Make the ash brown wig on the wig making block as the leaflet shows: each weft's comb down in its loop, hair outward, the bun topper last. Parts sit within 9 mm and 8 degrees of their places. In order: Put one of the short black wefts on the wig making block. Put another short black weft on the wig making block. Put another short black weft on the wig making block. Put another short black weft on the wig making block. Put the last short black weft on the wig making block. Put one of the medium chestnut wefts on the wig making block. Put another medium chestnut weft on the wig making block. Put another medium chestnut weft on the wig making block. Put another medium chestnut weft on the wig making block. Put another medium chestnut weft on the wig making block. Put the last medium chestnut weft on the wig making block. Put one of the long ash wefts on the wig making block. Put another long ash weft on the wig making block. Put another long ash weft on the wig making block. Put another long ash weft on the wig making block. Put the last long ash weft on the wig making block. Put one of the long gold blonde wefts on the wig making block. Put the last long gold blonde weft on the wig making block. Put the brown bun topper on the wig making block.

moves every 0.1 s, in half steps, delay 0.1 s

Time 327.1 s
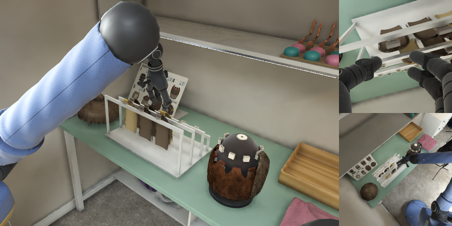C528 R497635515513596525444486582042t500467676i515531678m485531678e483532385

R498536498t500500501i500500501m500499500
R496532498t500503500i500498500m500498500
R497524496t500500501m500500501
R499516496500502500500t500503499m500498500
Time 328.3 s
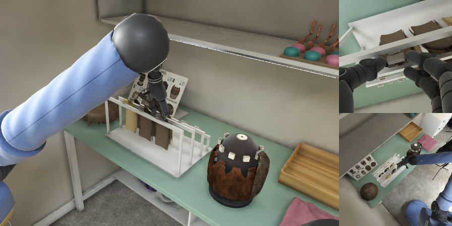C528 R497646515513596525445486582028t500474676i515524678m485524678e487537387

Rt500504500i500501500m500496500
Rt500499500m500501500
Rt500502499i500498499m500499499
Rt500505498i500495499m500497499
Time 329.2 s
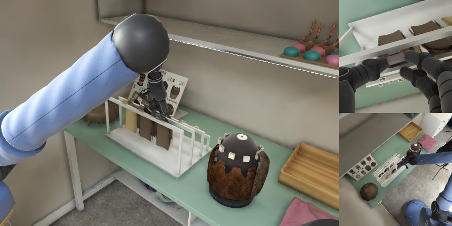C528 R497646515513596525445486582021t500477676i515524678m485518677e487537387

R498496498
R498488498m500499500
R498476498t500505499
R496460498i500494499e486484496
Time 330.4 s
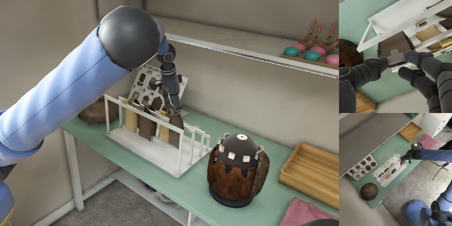C528 R518633501519597517473488595019t500478677i515523678m485515676e482532378

R569506430495562509500i500491498e510508503
R552510436493562511500
R538512440492564515500t500505498e512510516
R525516447492564517500i500492497e497492524
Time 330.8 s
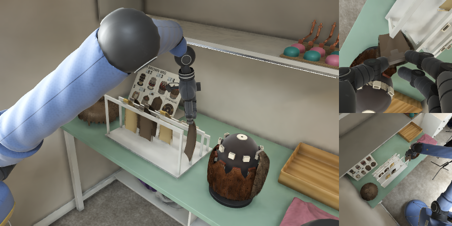C528 R532635486515599505518492598019t500478676i515524679m485515676e483534378

R516518450492562517500e499492526
R505518456492560519500m500501500e501494526
R497522457493560521500e503498523
R496518453489560521500t500506498i500491497m500499500e506504517
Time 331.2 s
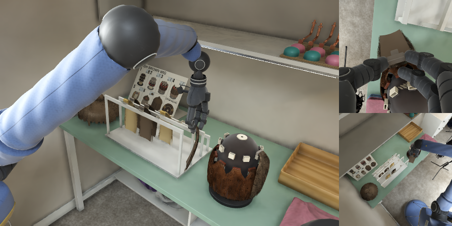C528 R535640476500600497561502579019t500478676i515524678m485515676e482532382

R495514443488560519500e500496520
R500510434484558516500i500490497e498494518
R508504420480556514500e491486525
R531500411479550507500e488480535
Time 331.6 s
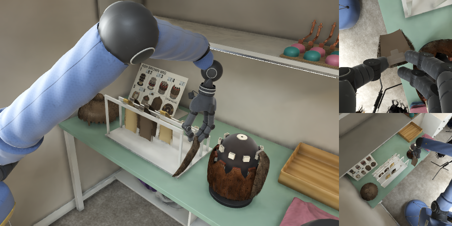C528 R534644463484598491588519544018t500478676i515523678m485514676e480529384

R552496404478548499500e493488537
R572494406481542494500e504500535
R588496410483536488500e500494550
R598492421486530482500e502496547
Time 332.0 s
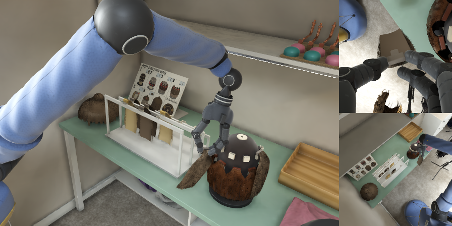C528 R547644443479596484597522508018t500478676i515523678m485514676e478526391

R603484430491528477500e515512522
R599478448499526474500e520522484
R591476465506524470500e524532453
R575472483512520471500e522534436
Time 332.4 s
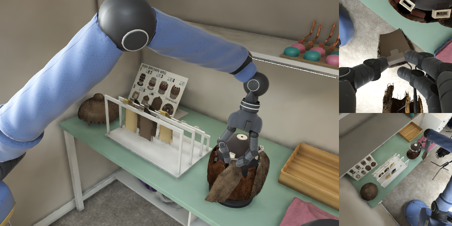C528 R570641430490598484599507485018t500478676i515523678m485514676e480529387

R557472499513516473500
R534478520510510481500
R511490542507506489500
R501502555
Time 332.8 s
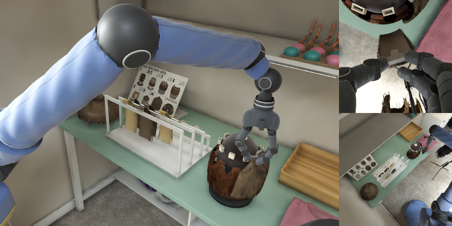C528 R581636431504600492596494474018t500478676i515523678m485514676e482532379

R497506556
R496504546
R496502532
R496498516
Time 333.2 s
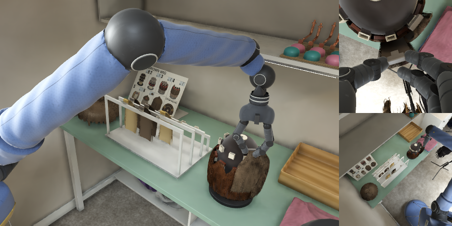C528 R581638442505600493596493473018t500478676i515523678m485514676e485534384

R496496503
hold
hold
R497506506
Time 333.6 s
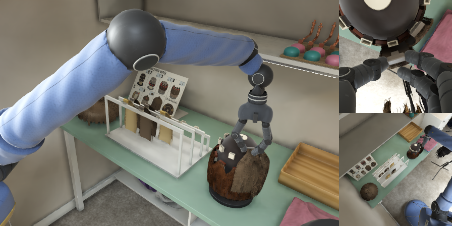C528 R581638443505600493596493473018t500478676i515523678m485514676e485534384

R497514512
R497516512
R497510510502498500500
R495510505e511512509
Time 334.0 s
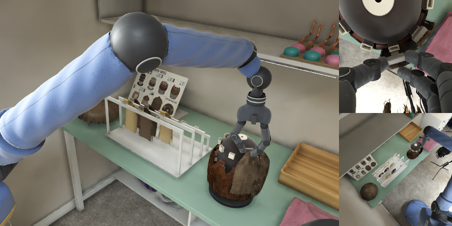C528 R580641446505600493596493474018t500478676i515523678m485514676e486536385

R496510500
R496510498
R498512498
R498512500
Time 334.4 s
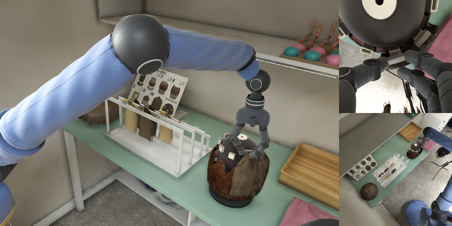C528 R580644447505600494596493474018t500478676i515523678m485514676e487537385

R498510500
R496510500
R496510500
hold
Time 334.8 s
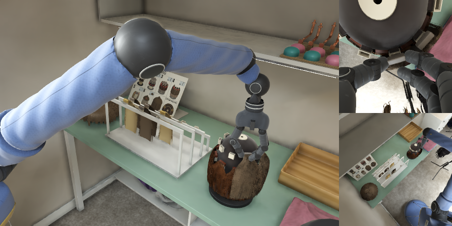C528 R580648447505600494596494474018t500478676i515523678m485514676e488539384

hold
Rt500504499i500493498
Rt500501500i500498500
Rt500499500i500501500m500501500
Rt500498500i500502500m500503500
Rt500497500i500503500m500504500
Rt500496500i500504500m500506501
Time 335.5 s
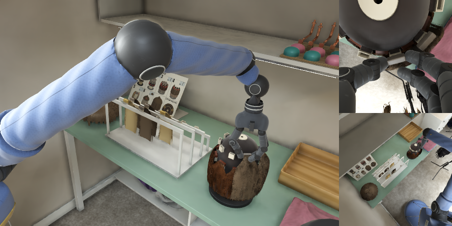C528 R580648447505600494596493474021t500476677i515525678m485515676e488539384

Rt500495500i500505500m500512502
Ri500502500m500514502
hold
Ri500499500m500504501
